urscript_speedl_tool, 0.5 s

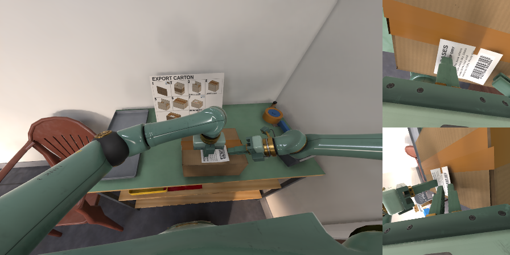R 168 466 264, -81 56 19, 58 82 3, 9. L 62 484 263, -1 100 1, 100 1 4, 0. Base. Head -7 50. Camera 631, 0 77 64, 100 0 0

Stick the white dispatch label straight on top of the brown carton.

speedl(in_tool([0.011, 0.079, -0.060, 0.00, 0.00, 0.00]), a=5) # right
rq_move(233) # right
speedl(in_tool([0.000, 0.000, 0.000, 0.00, 0.00, 0.00]), a=5) # left
rq_move(255) # left
set_base([0.000, 0.000, 0.000])
set_head([0.00, 0.00])
